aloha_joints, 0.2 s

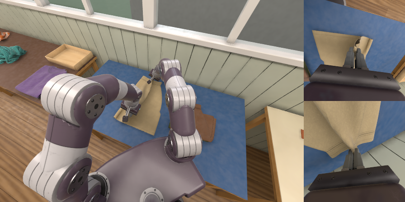R joints 17 54 27 57 36 13 3, 659 -344 870, 54 -3 -84, 67 61 41, 6. L joints -47 24 15 106 -22 39 16, 354 -47 978, 16 18 -97, 73 64 24, 10. Torso joints 725. Base. Head -25 56. Camera 8 -32 1589, 51 -23 -83, -42 -91 0
[-0.818, 0.415, 0.262, 1.846, -0.387, 0.677, 0.285, 0.11, 0.301, 0.935, 0.470, 0.990, 0.623, 0.232, 0.044, 0.06, 0.725, 0.000, 0.000, 0.000, -0.435, 0.977]

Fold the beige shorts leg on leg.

[-0.888, 0.456, 0.277, 1.815, -0.428, 0.694, 0.394, 0.06, 0.323, 0.900, 0.589, 0.893, 0.796, 0.253, -0.118, 0.06, 0.725, 0.000, 0.000, 0.000, -0.435, 0.977]
